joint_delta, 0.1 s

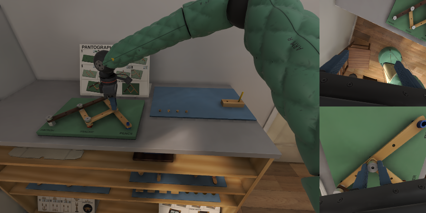R joints 118 8 -121 92 -61 65 157, 755 142 67, 0 0 -100, -100 -5 0, 23. L joints 169 67 -134 101 121 -116 30, 548 543 485, 0 0 -100, 0 -100 0, 110. Torso joints 538. Base. Head -6 34. Camera 148 -4 466, 82 -10 -57, -11 -99 1

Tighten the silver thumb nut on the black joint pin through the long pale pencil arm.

R502500496501504495526477 L500499500500500500500500 B500500500
